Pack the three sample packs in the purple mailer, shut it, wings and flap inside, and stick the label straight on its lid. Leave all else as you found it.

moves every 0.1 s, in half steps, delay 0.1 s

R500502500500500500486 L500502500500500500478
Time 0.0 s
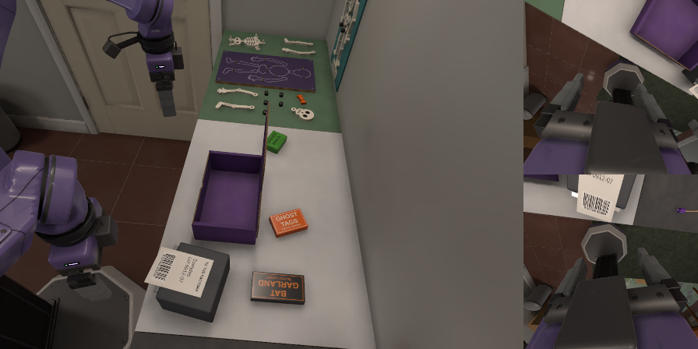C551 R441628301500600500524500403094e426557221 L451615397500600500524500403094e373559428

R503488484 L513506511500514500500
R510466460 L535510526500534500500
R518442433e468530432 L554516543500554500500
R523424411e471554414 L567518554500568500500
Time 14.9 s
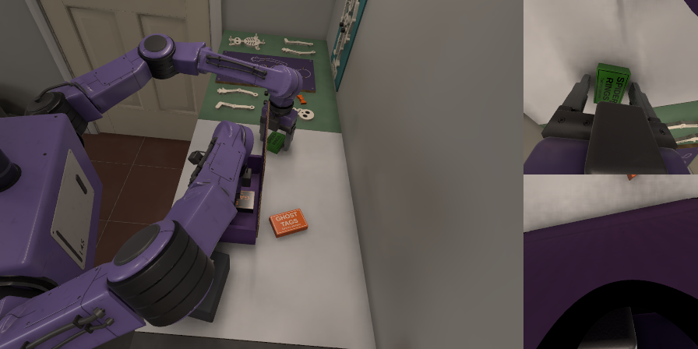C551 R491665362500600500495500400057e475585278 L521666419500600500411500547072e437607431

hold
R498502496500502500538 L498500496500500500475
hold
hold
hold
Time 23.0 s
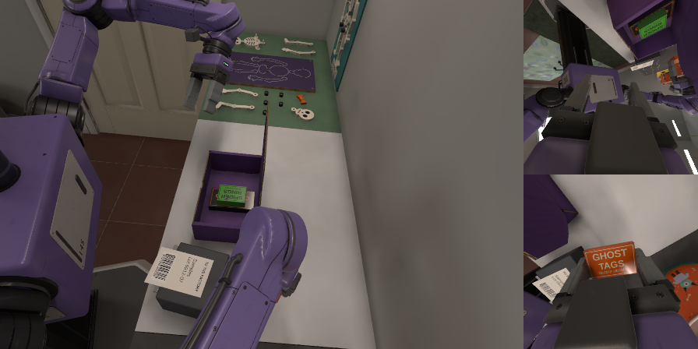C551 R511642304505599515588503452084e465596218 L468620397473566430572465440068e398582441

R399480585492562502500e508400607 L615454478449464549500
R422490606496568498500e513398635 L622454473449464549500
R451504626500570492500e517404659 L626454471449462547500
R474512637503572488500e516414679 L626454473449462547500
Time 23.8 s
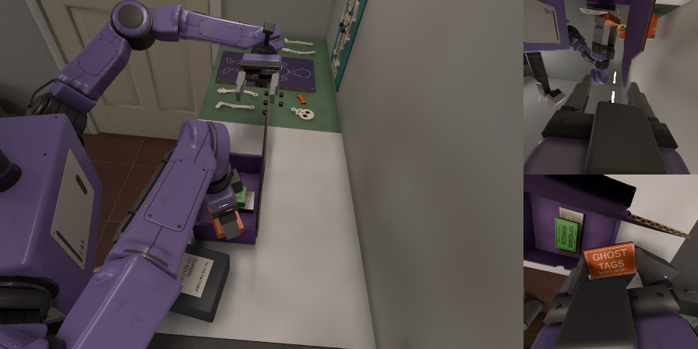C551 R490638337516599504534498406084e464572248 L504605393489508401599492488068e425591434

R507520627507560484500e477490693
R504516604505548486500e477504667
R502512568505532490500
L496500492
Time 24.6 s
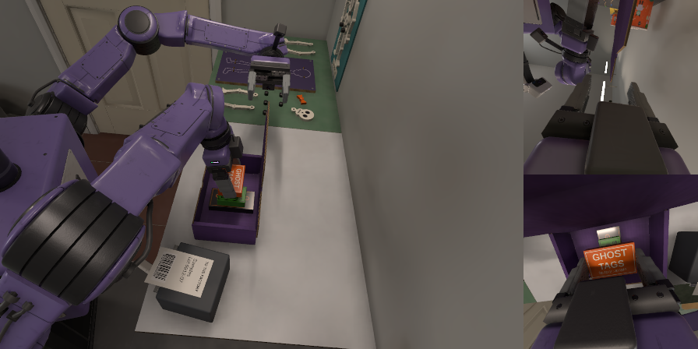C551 R492642362526597499495500400084e459568277 L509603392494500400600498494068e428592433

R500530496
R502558498
R502574496
R502568498e519534551 L494500494
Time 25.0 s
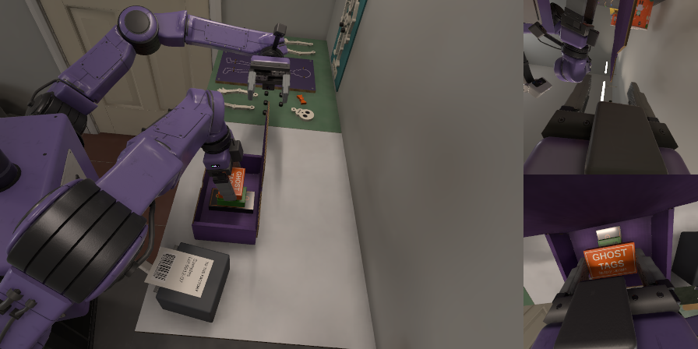C551 R492646362526597499495500400084e460568278 L509603392494500400600498494068e428592433

R498546496
hold
R498510494
hold
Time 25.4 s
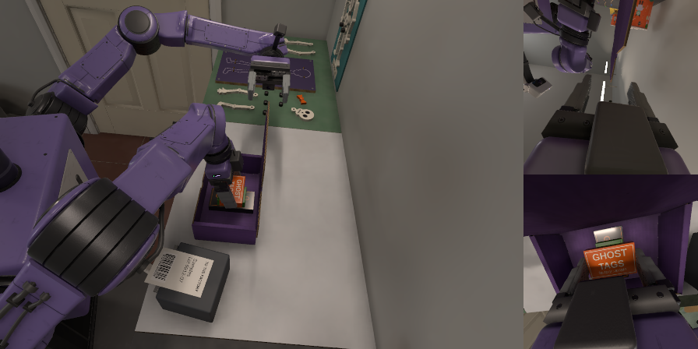C551 R492653362526597499495500400084e462571280 L509603392494500400600498494068e428592433

hold
hold
R500500496500502500510 L494500494500500500460
L494500494500500500460
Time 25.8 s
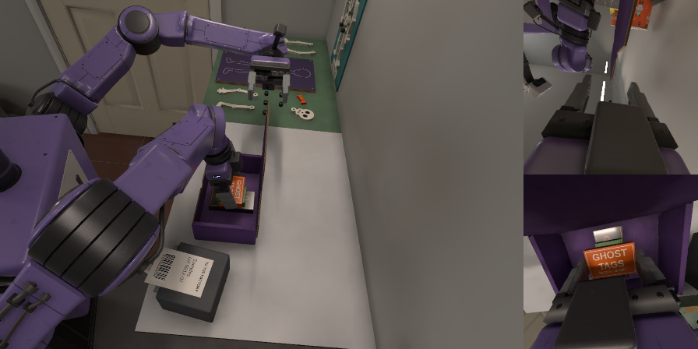C551 R492654362526597499495500400085e462571280 L509603392494500400600498494068e428592433

L494500494500500500460
R498502496 L494500494500500500480
hold
hold
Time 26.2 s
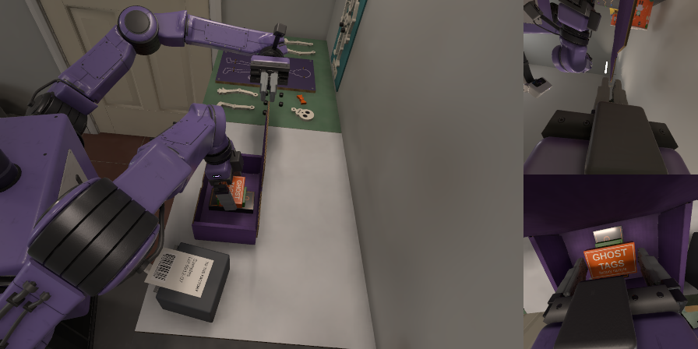C551 R492654362526597499494500400094e462571280 L509603392495500400600498495010e427592433

R498496496
R500468494500498500500
R499438488502494498500
R496426462506480494500e496488464
R492434429511462489500e504486418
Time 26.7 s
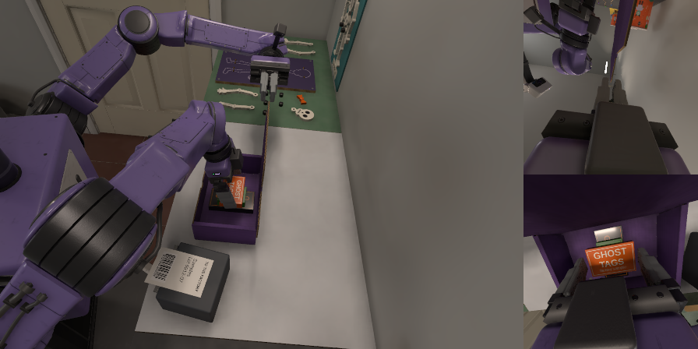C551 R492650362526597499495500400094e461570279 L510603392495500400600498495010e427592433

R489454401515446485500e513496377
R486470387517436481500e514512353
R482480381517432481500e515534343
R481486381517432481500e511556336
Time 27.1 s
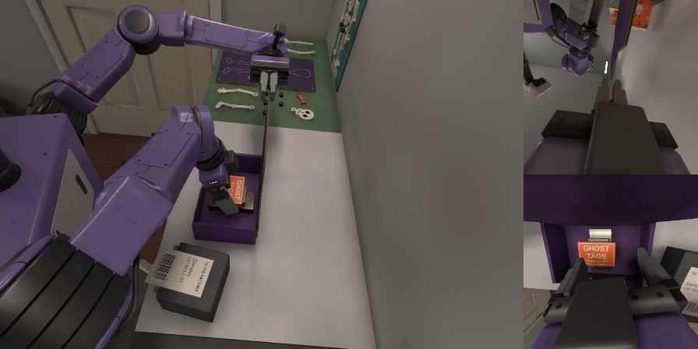C551 R491641351531594512518507402094e461567259 L509603392495500400600498495010e427592433

R481488381517432481500e505578336
R482488381517432481500
R490482387517430479500
R500474398517430479500
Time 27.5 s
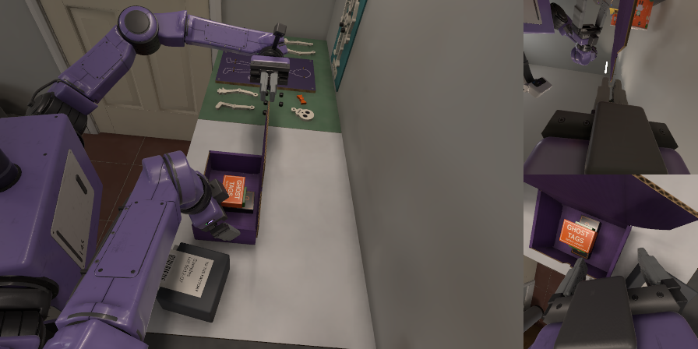C551 R488639334532589533553512416094e460579228 L509603392495500400600498495010e427592433

R515464415517430479500
R528454431517432481500
R547442450517432481500
R560432465517432479500
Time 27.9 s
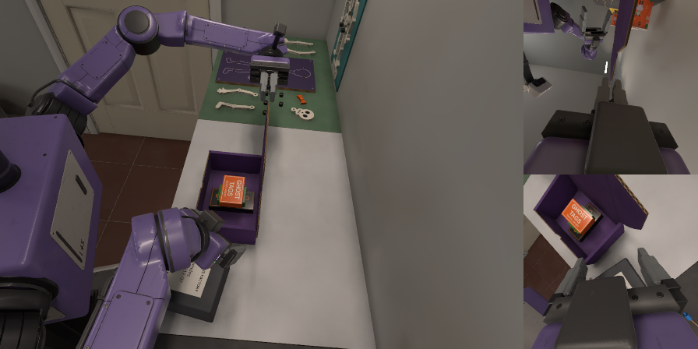C551 R489634320526582552581511442094e453600206 L509603392495500400600498495010e427592433

R571424480517430479500
R575426492517432479500
R567456516513442481500
R556490539511456485500
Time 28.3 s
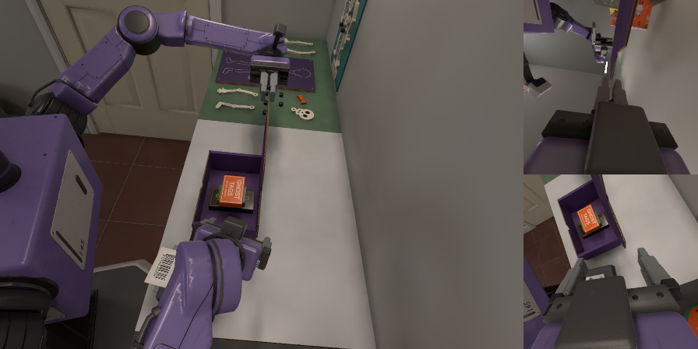C551 R499623317512575565597506475094e453605204 L509603392495500400600498495010e427592433

R535524554507472490500e572474568
R519542555
R508538540
hold
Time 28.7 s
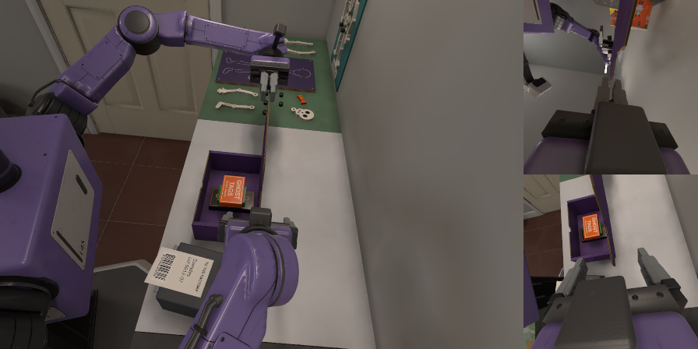C551 R506623324503571570600501495094e460604210 L509603392495500400600498495010e427592433

R500512506502500498500
hold
hold
hold
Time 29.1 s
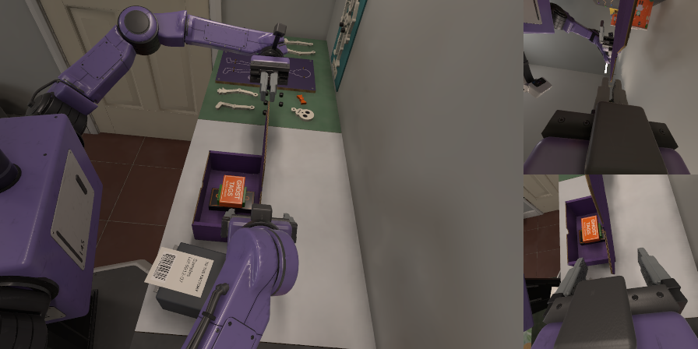C551 R507626327503571571600500496094e462604211 L509603392495500400600498495010e427592433

R498502496500500500460 L496500472500500500504
R498502494500500500460 L495502450
R498502494500500500460 L496502430
R498502494500500500460 L494502426500500496500
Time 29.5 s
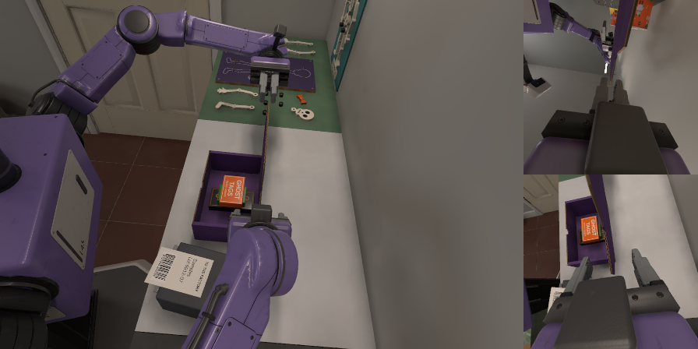C551 R507626327503571571600500496058e462604211 L509603390495500400600498495014e427592433

R498502496500500500460 L495502442499500474500
R498502496500500500480 L494502462497500446500
L493500482496500424500
L486502491495500412500
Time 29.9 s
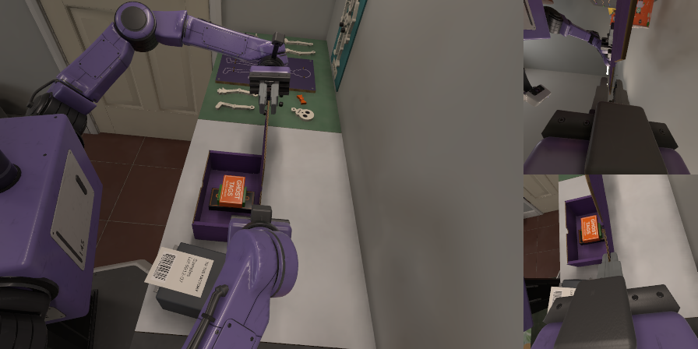C551 R507626327503571571600500496002e462604211 L509603381494501400599488494014e427589431

L478504495495500408500
L468506496495500408500
L464510498495500406500
L462514498495502406500
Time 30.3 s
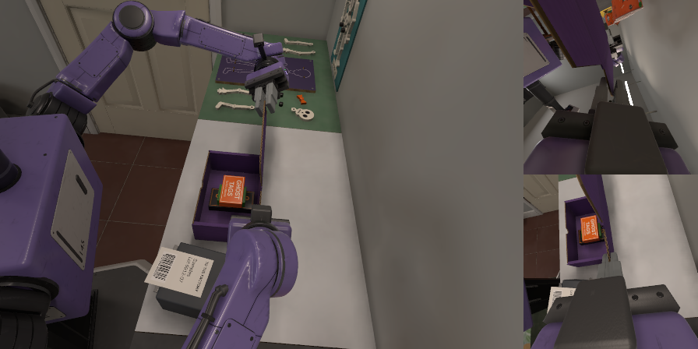C551 R507626327503571571600500496002e462604211 L508604381495500400586450495015e425590433

L464518498495502406497e482522527
L466522498495502406500e485522525
L468526498495502406500
L472530496495500404500
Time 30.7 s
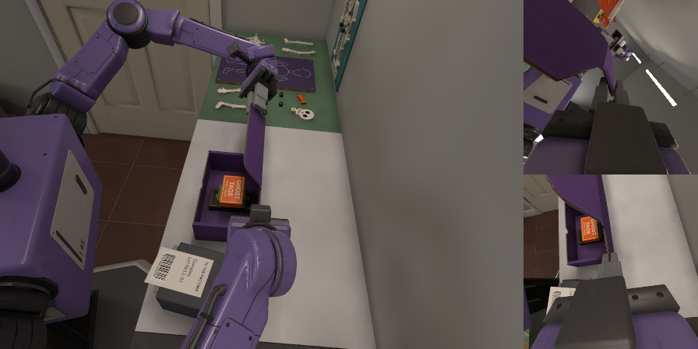C551 R506626327504571571600499496002e462604211 L503605381495500400553415497016e421590437

L476532497495500404500
L480534497495500404500
L484536497497500406500
L488536497497500406500
